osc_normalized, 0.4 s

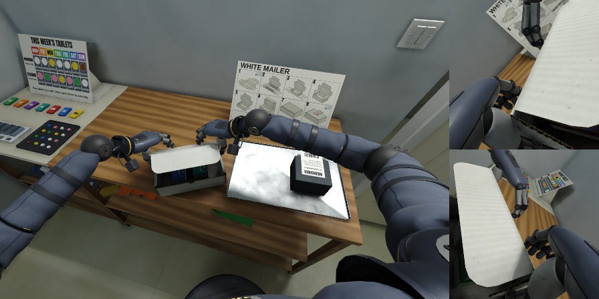R 561 -77 127, 16 18 -97, 64 73 24, 68, tips 15 6 124, 21 90 126, 4 87 125, -13 88 122, -27 88 110. L 593 95 99, 15 -19 -97, -61 76 -25, 68, tips 15 -6 124, 21 -92 125, 4 -87 125, -13 -87 122, -28 -90 109. Base. Head -14 50. Camera 121 -19 636, 63 -16 -76, -24 -97 0

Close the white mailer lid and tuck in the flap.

[0.000, 0.000, 0.000, 0.000, 0.000, 0.000, 0.02, 0.000, 0.048, -0.001, -0.003, -0.003, -0.001, 0.000, -0.022, 0.000, 0.006, -0.026, 0.000, -0.005, -0.023, 0.000, 0.000, 0.000, 0.000, 0.000, 0.000, 0.000, -0.47, 0.000, 0.000, 0.000, 0.003, 0.017, 0.000, 0.000, 0.000, 0.000, 0.000, 0.000, 0.000, 0.000, 0.000, 0.000, 0.000, 0.000, 0.000, 0.000, 0.000]
